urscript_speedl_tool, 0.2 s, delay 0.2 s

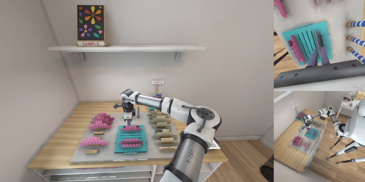R -55 507 449, 0 100 0, -2 0 100, 12. Base. Camera 619, 0 49 87, 100 0 0

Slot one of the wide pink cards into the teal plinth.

speedl(in_tool([0.225, 0.027, -0.015, 0.00, 0.00, 0.00]), a=5)
rq_move(226)
set_base([0.000, 0.000, 0.00])
